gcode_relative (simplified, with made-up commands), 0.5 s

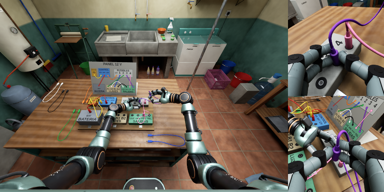R 617 -47 207, 47 79 -39, 88 -45 14, 5, tips 0 -12 145, 12 9 146, -12 11 147. L 667 38 78, 60 -72 -36, -80 -55 -23, 6, tips 0 11 144, 12 -12 146, -12 -11 147. Base. Head 0 48. Camera 130 0 746, 67 0 -74, 0 -100 0

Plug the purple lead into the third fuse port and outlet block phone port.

T1 G91 G1 X-0.1 Y0.2 Z-1.7 A0.0 B0.0 C0.0 S0.0
T2 G91 G1 X0.5 Y-0.4 Z2.2 A-0.1 B0.0 C0.1 S0.0
T2 M100 (thumb) 0.0 1.2 1.1
T2 M100 (middle) 0.0 -1.1 -0.1
